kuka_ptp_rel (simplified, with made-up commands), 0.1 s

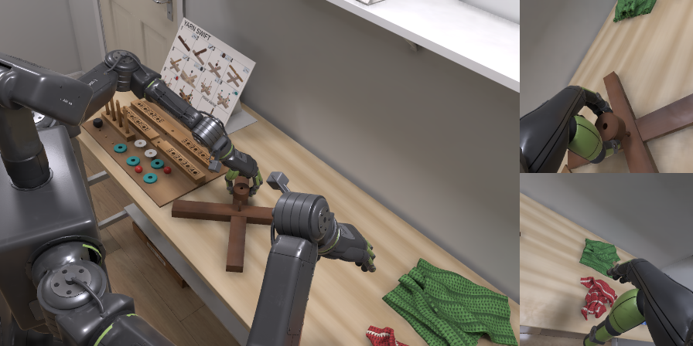R joints 88 66 -51 112 -103 98 -140, 459 -316 366, 0 0 -100, 100 0 0, 96, tips 15 -12 123, 21 106 124, 4 106 125, -13 107 122, -28 104 102. L joints 91 46 -105 108 57 -52 54, 515 138 116, -2 1 -100, -93 37 2, 38, tips 15 -19 124, 24 -72 125, 6 -72 125, -10 -42 56, -22 -42 51. Torso joints 426. Base. Camera 74 -659 1023, 39 63 -67, 89 -45 9

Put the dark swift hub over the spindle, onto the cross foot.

L: PTP_REL {A1 -0.21, A2 -0.01, A3 -0.04, A4 -0.03, A5 -0.26, A6 0.11, A7 0.11}
L: GRIP(23.3)
